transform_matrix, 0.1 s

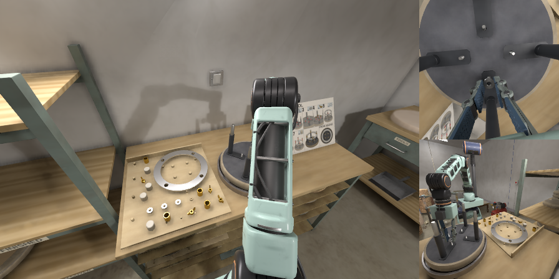R 554 -340 121, 5 -3 -100, 57 82 0, 24. Base. Camera 2 108 680, 75 -25 -61, -31 -95 0
matrix: -0.822 0.568 0.047 0.554 0.567 0.823 -0.035 -0.340 -0.059 -0.002 -0.998 0.121; gripper: 0.024
base: 0.000 0.000 0.000

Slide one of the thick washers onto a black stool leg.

matrix: -0.821 0.568 0.047 0.553 0.567 0.823 -0.037 -0.340 -0.059 -0.003 -0.998 0.116; gripper: 0.001
